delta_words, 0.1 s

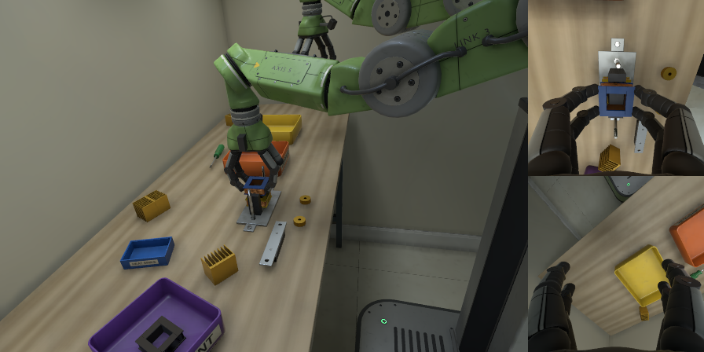R 139 206 1061, 0 100 0, -78 0 -63, 126, tips 18 -74 147, 18 74 147, -18 74 147, -18 -74 147. L -58 363 628, 1 100 2, 96 -1 -27, 45, tips 19 31 146, 18 -30 146, -18 -31 146, -18 31 146. Base. Camera 435, -5 49 87, 99 11 0

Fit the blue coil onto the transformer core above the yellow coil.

R right 0m500500500 L right 1 down 12 tipaway 0 open 2t500502500i500500500m500500500r500500500 B500500500
